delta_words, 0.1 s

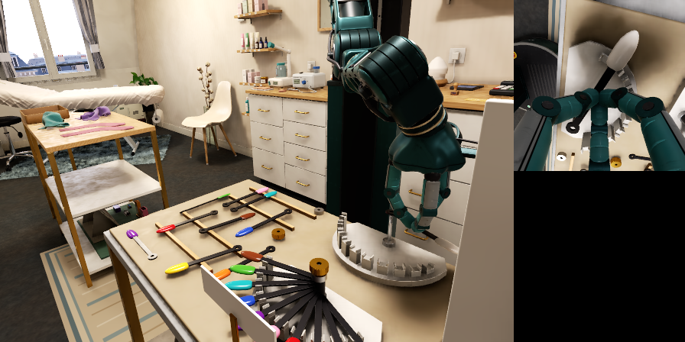R 233 271 453, 0 100 1, -93 0 -35, 0, tips 0 -9 153, 6 4 152, -7 4 152. Base. Camera 377, -2 35 93, 100 6 0

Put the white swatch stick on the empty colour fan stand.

R down 2 tipaway 0t500509495i489494493m510494494 B500500500
